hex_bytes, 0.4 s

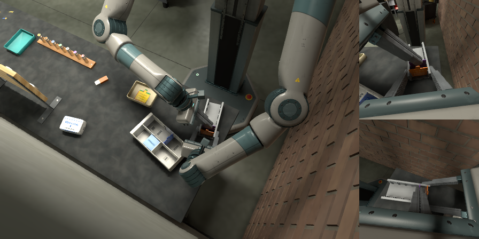R 53 921 358, 52 84 -16, -29 0 -96, 1. L 46 953 335, 22 63 74, 96 0 -29, 69. Camera 1824, -6 92 38, 100 7 0

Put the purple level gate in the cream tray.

8E7803699800800800FFF800800800800800800896
